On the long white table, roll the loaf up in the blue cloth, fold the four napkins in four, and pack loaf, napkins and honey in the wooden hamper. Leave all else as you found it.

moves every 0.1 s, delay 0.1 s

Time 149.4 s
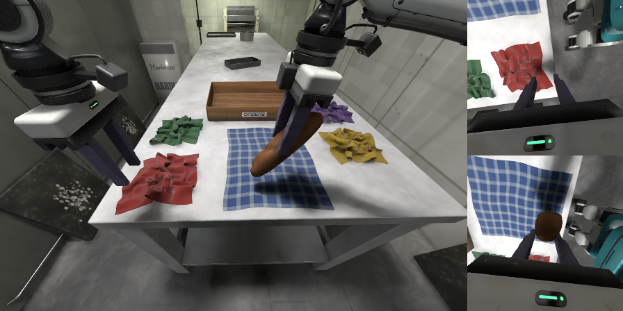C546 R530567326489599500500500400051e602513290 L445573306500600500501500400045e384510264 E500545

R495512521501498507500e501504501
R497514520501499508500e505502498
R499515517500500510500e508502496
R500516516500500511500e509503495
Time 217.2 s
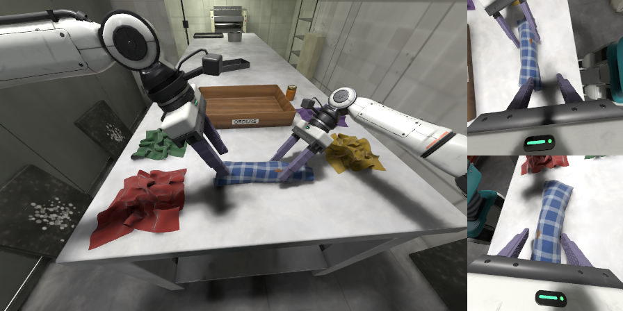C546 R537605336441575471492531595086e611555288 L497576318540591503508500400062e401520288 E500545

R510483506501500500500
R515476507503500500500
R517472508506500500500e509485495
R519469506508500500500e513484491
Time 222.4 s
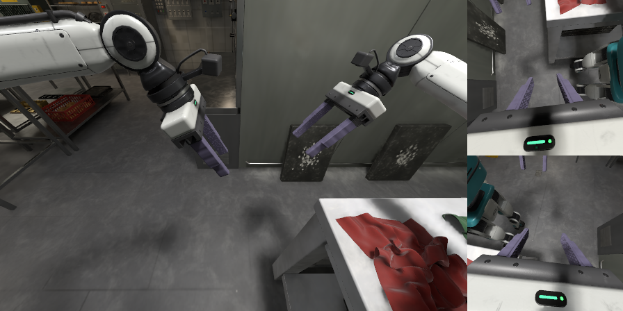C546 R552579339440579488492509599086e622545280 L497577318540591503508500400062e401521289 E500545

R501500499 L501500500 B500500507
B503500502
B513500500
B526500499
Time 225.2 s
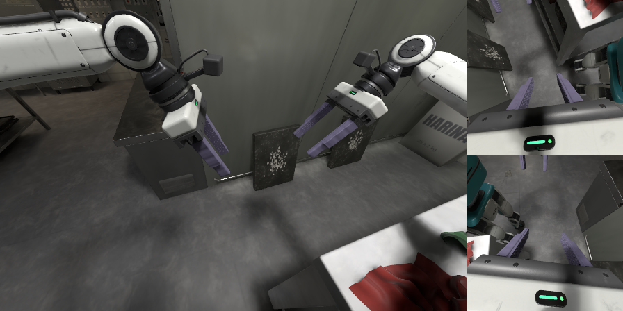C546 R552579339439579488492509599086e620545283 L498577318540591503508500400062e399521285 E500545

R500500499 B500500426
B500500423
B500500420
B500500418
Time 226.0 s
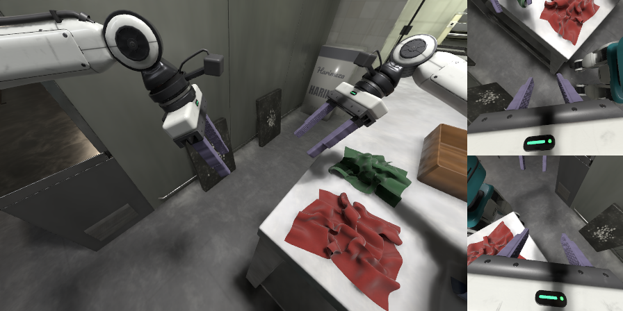C546 R552579339439579489493509599086e620545283 L498577318540592503508499400062e399521285 E500545

B500500418
B500500420
B500500422
B500500424
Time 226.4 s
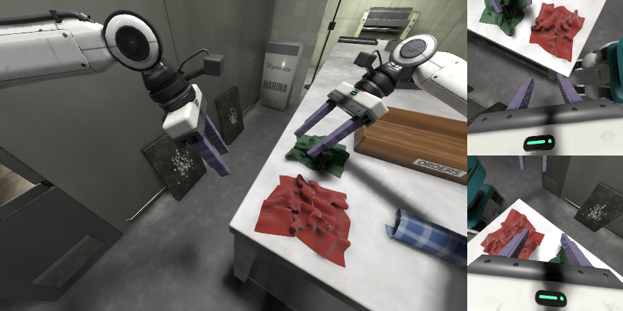C546 R552579339439579489493509599086e620545283 L498577318540592503508499400062e399520285 E500545

B500500427
B500500430
B500500434
B500500439
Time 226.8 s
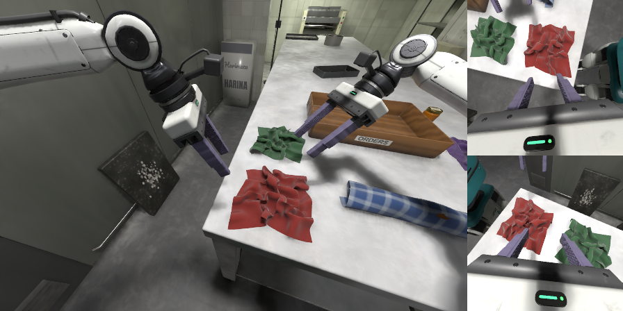C546 R552579339439579489493509599086e621545283 L498577318540592503508500400062e399520285 E500545

B500500444
B500500449
B500500454
R499500501 B500500460
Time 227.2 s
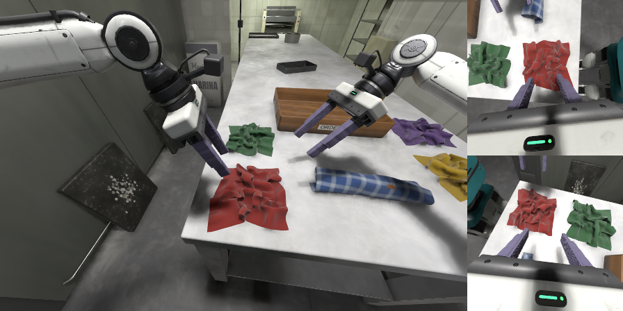C546 R552579339439579489493509599086e621545282 L498577318540592503508500400062e400521286 E500545

L499500500 B500500466
B500500472
B500500479
B500500486
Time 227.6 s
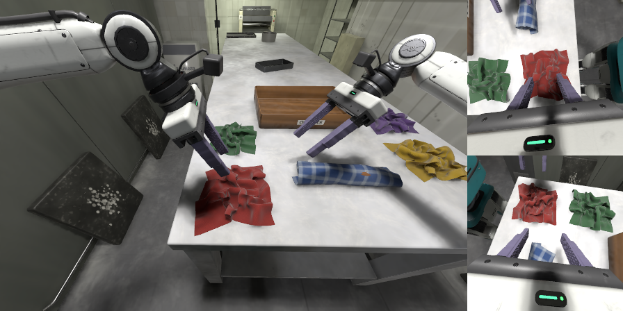C546 R552579339439579489493509599086e622545281 L498577318540592503508500400062e400521287 E500545

R499500500500499500500 L499500500 B500500492
hold
hold
hold
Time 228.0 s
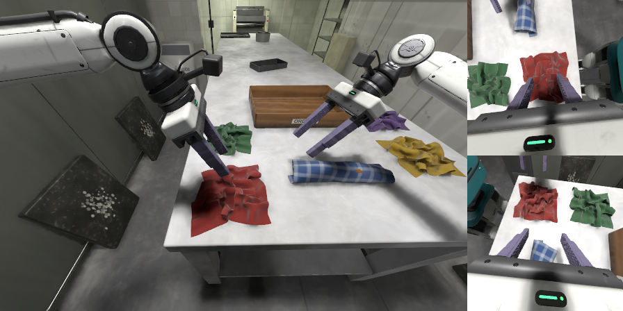C546 R552579339439579488492509599086e622545280 L497577318540591503508500400062e401521288 E500545

hold
R492504489501499496494 L495505494500499503497
R483508479503499491488 L489510487499497505496
R480509474503499489500 L487511485499496506500
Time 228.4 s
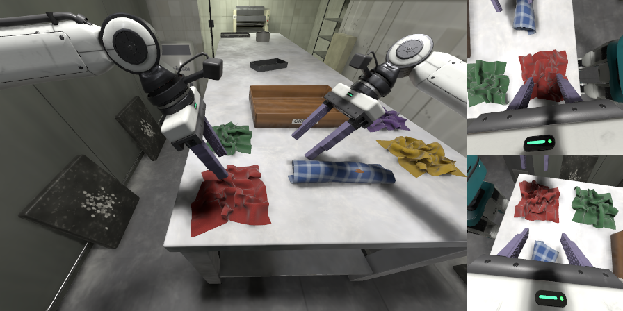C546 R549580336443581489491508599086e622545280 L496578316538593503509500400062e401520287 E500545

R480508475503499490488 L487511485499497507500
R481508476503498490500 L487512485499497507500
R481508475502498490494 L487512485499497506497
R480508475502498490500 L487511485499497506500
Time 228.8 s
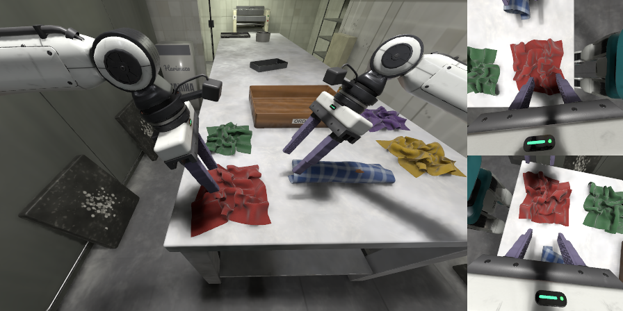C546 R541584325457590492491504599061e622543279 L490583310528596504515500401055e399519286 E500545

R480508475503498490494e492492509 L487511485499497507500
R481508475503499490500 L488511485499497507500
R481509476502499490493 L488511485499497506493
R482512477502498490500 L489513486499496506500e503493499
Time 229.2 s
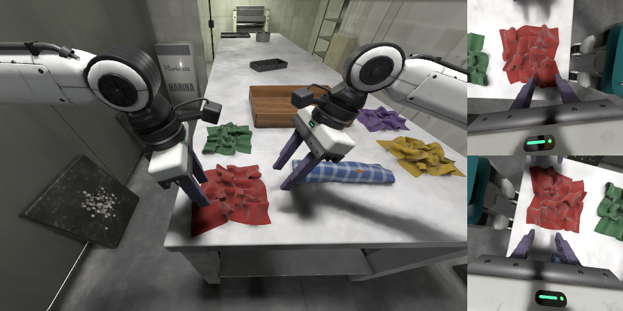C546 R532588313472596496489501599048e618540284 L485588303519598504520500402048e399518285 E500545

R484514479502498490491 L490516486498496507493e505494502
R488521481502498489500 L493521486498495508500
R491527484501498489491 L495525487498494508493
R491529485501498489500 L495526487498495507500
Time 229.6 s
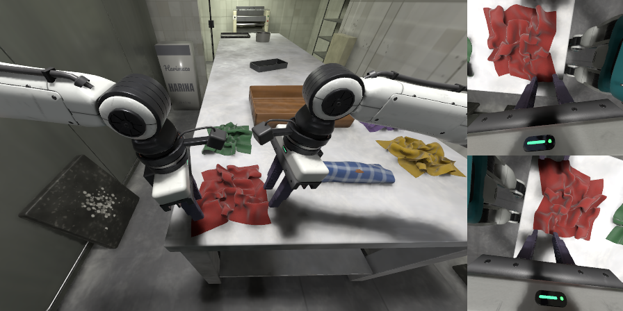C546 R526596304488599499486500599031e609538292 L481596297508600503527500404034e401516287 E500545

R492526486501498490500 L496524488498495507496
R495516492501499494500 L498515492
L500505497499499501500
L500500499
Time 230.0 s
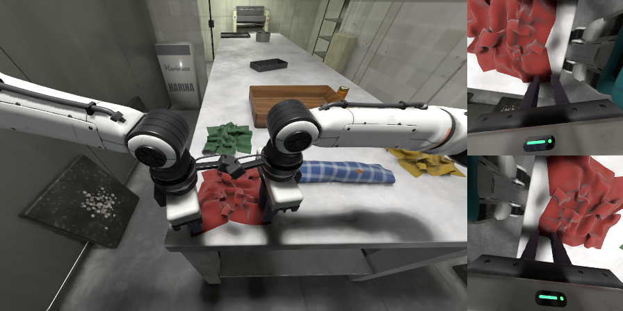C546 R523605300500600500485500599030e599540298 L480605293500600500532500405030e407518291 E500545

hold
R500501500 L500501500
R499506499 L500506500
R499512499 L500512500
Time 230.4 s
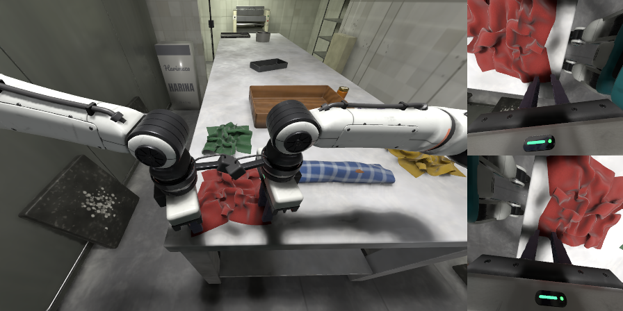C546 R523605300500600500485500599030e599540298 L480605293500600500533500405030e407518291 E500545

R499514500499499499500 L500514500
R500514500e498503501 L500513500
R500508500500500500500 L500508501
R500502500 L500503500
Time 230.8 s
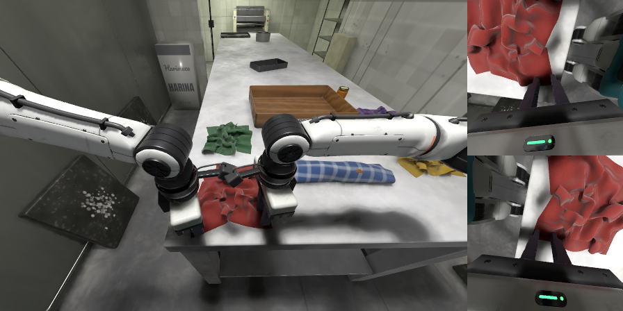C546 R523611300501600499484501599030e598543298 L480611293500600500533500405030e407521292 E500545

hold
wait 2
R500501500
R500503500 L500501500
R500503500 L500502500
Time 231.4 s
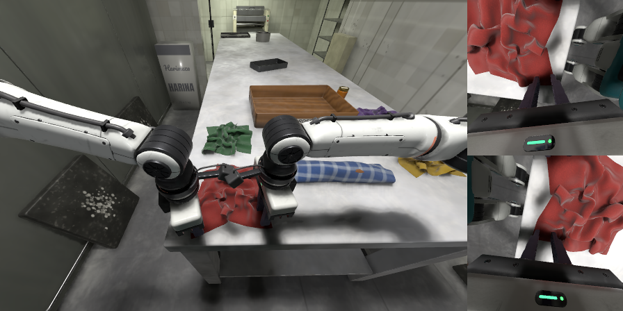C546 R523611300500600500484500599030e598543298 L480611293500600500533500405030e407522292 E500545

R500503500
R500503500
R500504500 L500501500
hold
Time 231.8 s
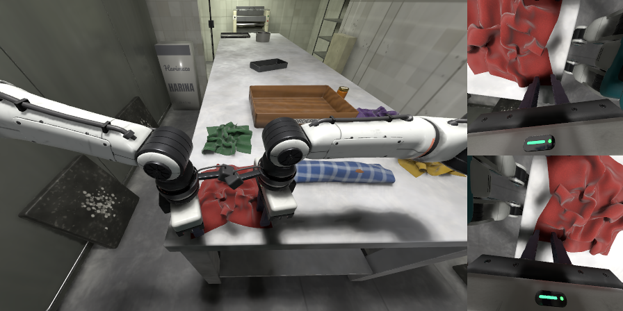C546 R523612300500600500484500599030e598543298 L480611293500600500533500405030e408522293 E500545

R500503500500500500491 L500502501500500500494
R500503501 L500501502
R500503503500500500490 L499501503500500500490
R500503504 L499502503500500500490
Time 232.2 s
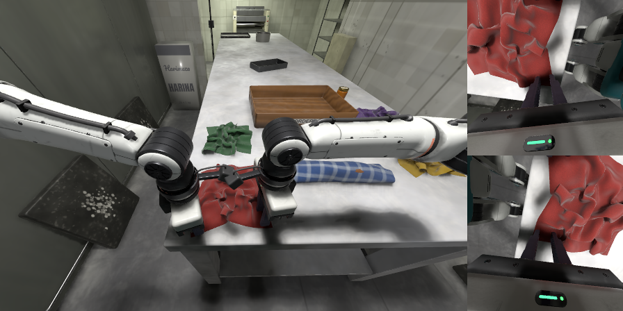C545 R523612300500600500484500599021e598543298 L480612293500600500532500405020e408522293 E500545

R500503504500500500490 L499502503500500501490
R500503504 L499502504
R500503503500500500496 L498502504500500500497
R499503503 L498502504
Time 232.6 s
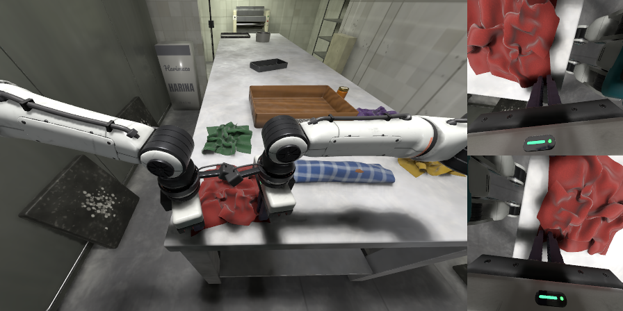C545 R523612302500600500484500599004e598543298 L479612294500600500532500405006e408522293 E500545

R499503504500500500495 L498502504500500500495
R500503504 L498502504
R500503504 L499502504
L499502503
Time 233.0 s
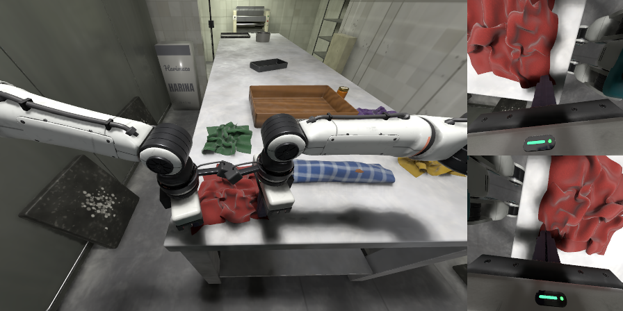C545 R522612303500600500484500599002e598543299 L479612296500600500532500405000e407523293 E500545

hold
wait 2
L499499501
L499498501
L500497500
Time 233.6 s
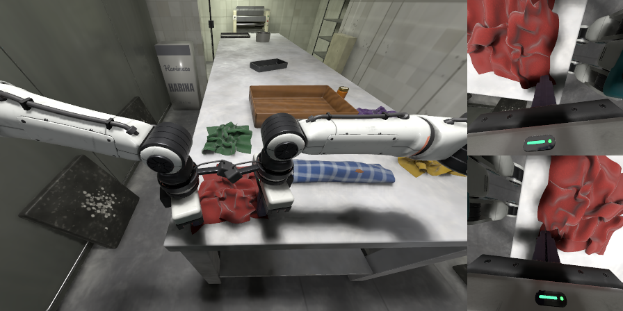C545 R522612303500600500484500599002e598543299 L479612296500600500532500405000e407523293 E500545

L500496499500500500540
L501496498
L502497497
hold
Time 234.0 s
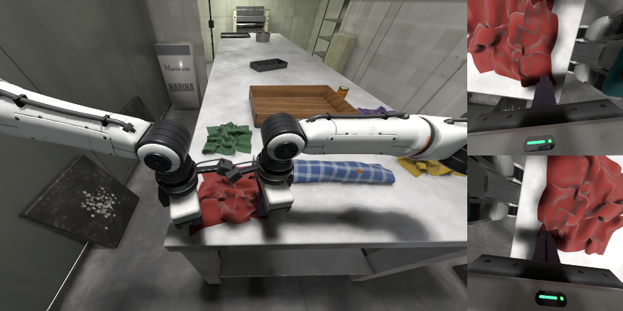C546 R522612303500600500484500599002e598543298 L479610295500600500532500405000e407522292 E500545

hold
hold
hold
hold
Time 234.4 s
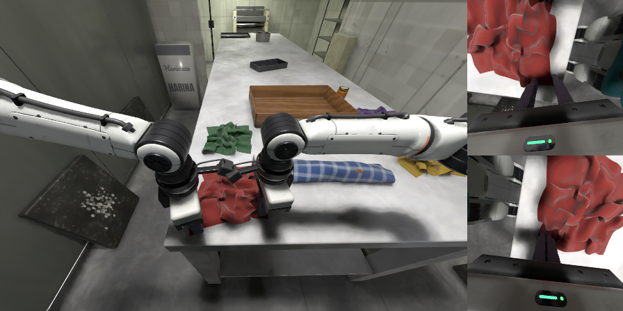C546 R522612303500600500484500599002e598543298 L479610295500600500532500405040e407522292 E500545

hold
L497501503
L495502505
L495503505
L497504503
L499504502
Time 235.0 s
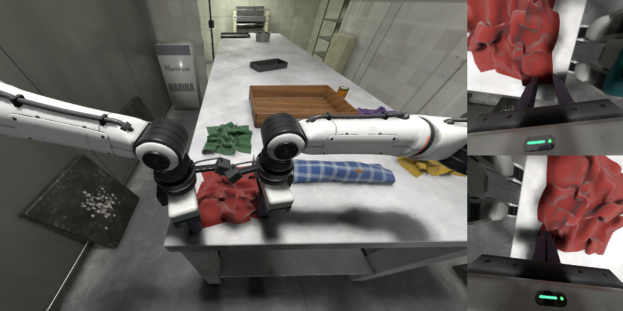C546 R522612303500600500484500599002e598543298 L478610296500600500532500405040e405522292 E500545

L500502501
hold
hold
hold
L500502500
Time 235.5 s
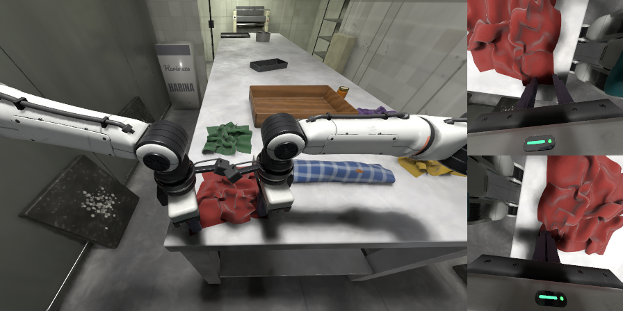C546 R522612303500600500484500599002e598543298 L477611297500600500532500405040e405523292 E500545

hold
L500502500
L500502500
L500503500
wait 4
L500503501500500500493
hold
L499503501500500500490
L499503502
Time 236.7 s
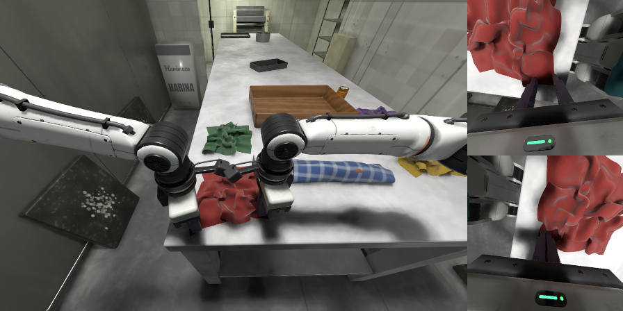C545 R522612303500600500484500599002e598543299 L477612297500600500532500405040e405523292 E500545

hold
L499503502
L499504502
L499504503
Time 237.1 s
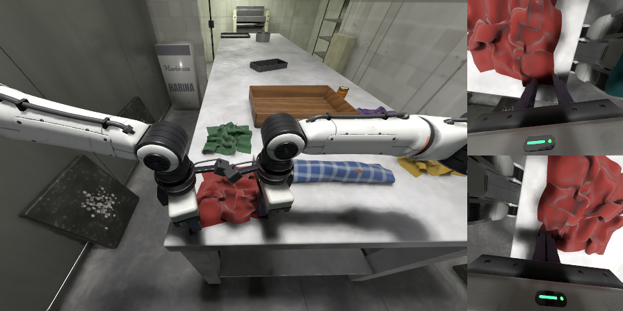C545 R522612303500600500484500599002e598543299 L477612297500600500532500405038e405523292 E500545

L499504502500500500490
L499504502500500500490
L499503502500500500490
hold
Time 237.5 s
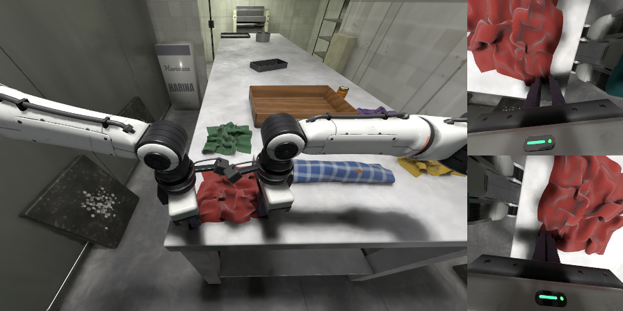C545 R522612303500600500484500599002e598543299 L477612298500600500532500405012e405523292 E500545

L499504502500499500496
hold
L498504502500500500495
hold
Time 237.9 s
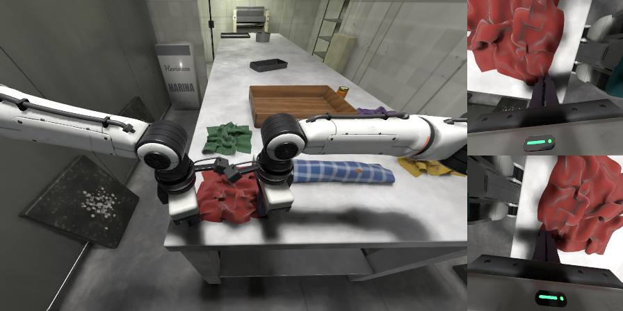C545 R522612303500600500484500599002e598543299 L477612298500600500533500405002e405524292 E500545

L499503502
hold
hold
L499504501
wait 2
R503492502499502500500 L498493503499503501500
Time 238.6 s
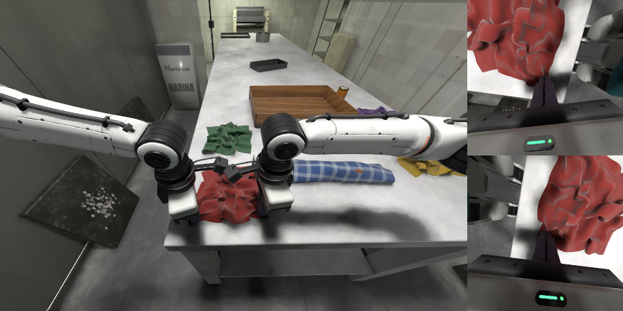C545 R522612303500600500484500599002e598543299 L477612298500600500532500405002e405524292 E500545

R505481504499503500500 L498481506499506501500
R505474504500504500500 L500474506500507500500
R505474503500504499500 L499474504500507500500
R505474504500503499500 L499475506500507500500
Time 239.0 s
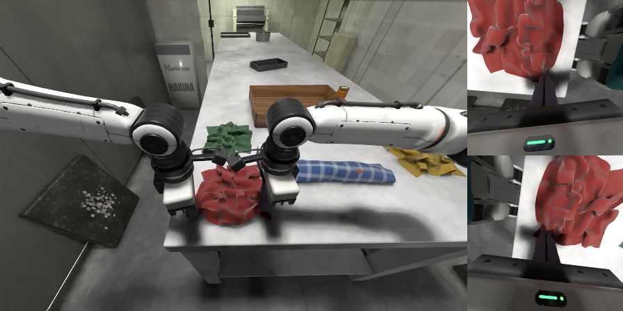C546 R524605304500600499488501599002e599540297 L476605300500600500525500403002e404521290 E500545

R505475505500503500500 L499476508500506500500
R504475505500503500500 L499476508500506501500e501488496
R504475505500502500500 L500476508500505501500e503488497
R504475505500502500500 L500476508500505500500e501491497
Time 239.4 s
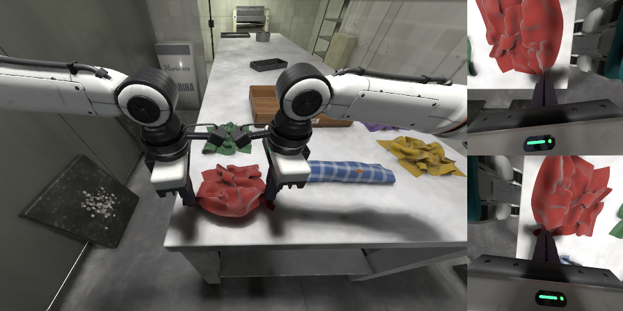C546 R526593306500600500493500600002e600534297 L476594303499600500516500401002e403516288 E500545

R504475506500502500500 L499476509500505500500e500492497
R504475505500502500500 L498476509500505500500e501492497
R504475505500502499500 L499476509500505500500e502492497
R504475506500502499500 L500477508500505500500
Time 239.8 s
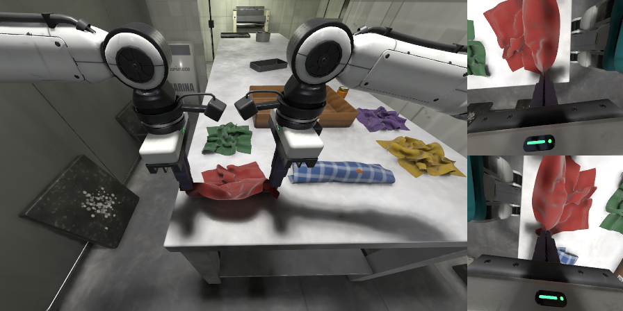C546 R528582308500600500496500600002e601529296 L475583307499600500508500400002e403513286 E500545

R503475506500502500500e500480495 L500476508500504500500
R503475505502501500500e501474492 L499476507502502500500
R502474505504501500500e501477492 L499476506504501500500
R501474504505500500500e500479492 L499475505505501500500
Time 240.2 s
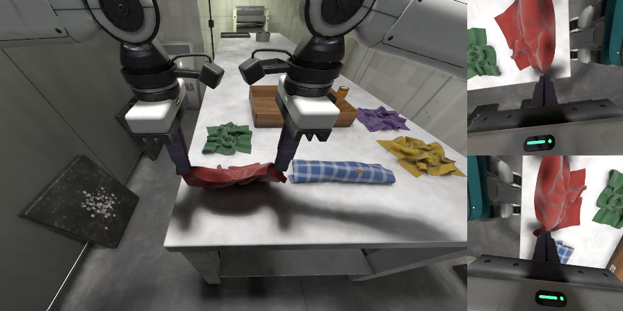C546 R529571311500600501498499600002e600521293 L475572310500600501503501400002e404509285 E500545

R501474505505500500500e500478491 L499475505504500501500
R501474505504500500500e499480492 L500476505504500501500
R501474505504500500500e498484493 L500476505505500500500
R501475505505500500500e498482491 L499475504505500500500
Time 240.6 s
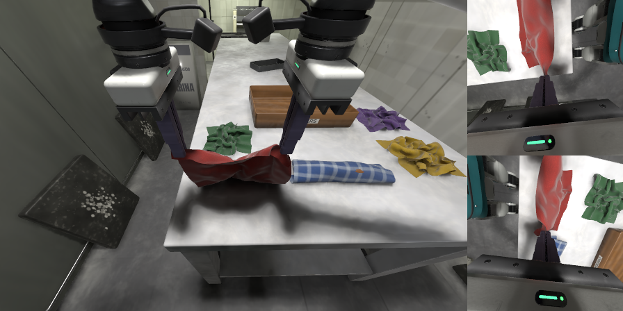C546 R530559313500600507498493600002e600511290 L475561312499600507502507400002e405504283 E500545

R501474505505500500500e499480489 L499475504505500500500
R501474505505500500500e498481489 L500475505505500500500
R501476504504500500500e498483490 L500477505504500500500
R501485503503500500500e499489493 L500486503
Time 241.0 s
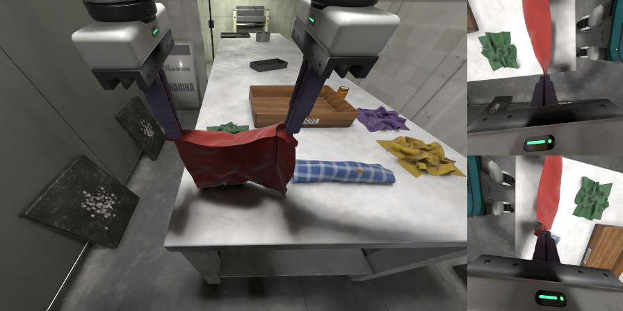C546 R530547315500599515498485599002e599503286 L475550314499599515502515401002e406500280 E500545

L500496501501500500500
hold
hold
hold
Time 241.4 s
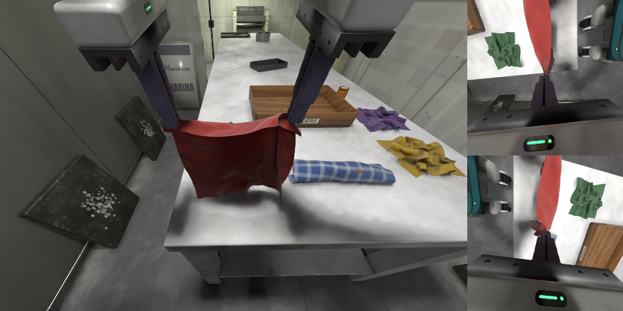C546 R531544316500599517498483599002e599500284 L475546315499599517502517401002e406498279 E500545

L500500500
hold
hold
hold
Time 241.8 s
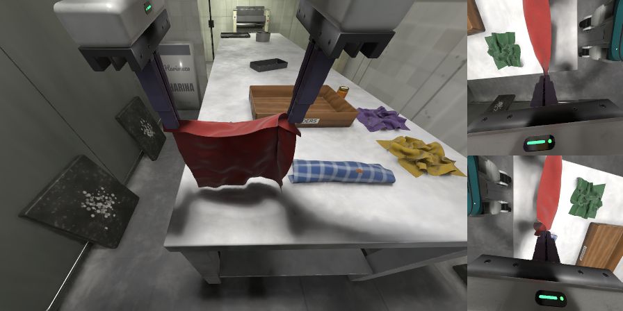C546 R531544316500599517498483599002e599501284 L475546315499599517502517401002e406498279 E500545

hold
hold
hold
hold
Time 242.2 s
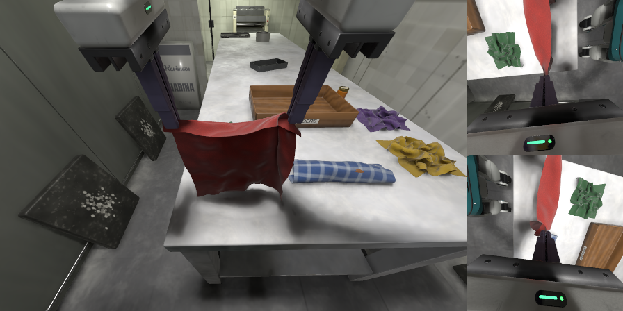C546 R531544316500599517498483599002e599501284 L475546315499599517502517401002e406498279 E500545

hold
hold
hold
hold
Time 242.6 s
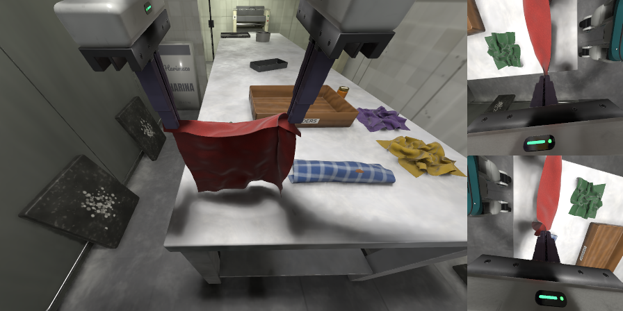C546 R531544316500599517498483599002e599501284 L475546315499599517502517401002e406498279 E500545

hold
hold
hold
hold
